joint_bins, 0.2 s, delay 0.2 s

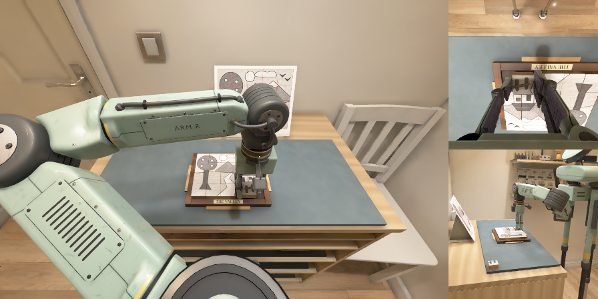R joints -62 109 67 139 -120 -90 -80, 503 -68 57, 0 0 -100, 0 100 0, 39. Torso joints 595. Base. Head 0 45. Camera 237 0 467, 71 0 -70, 0 -100 0

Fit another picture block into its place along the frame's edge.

128 128 129 129 129 129 128 115 128 128 128 128 128 128
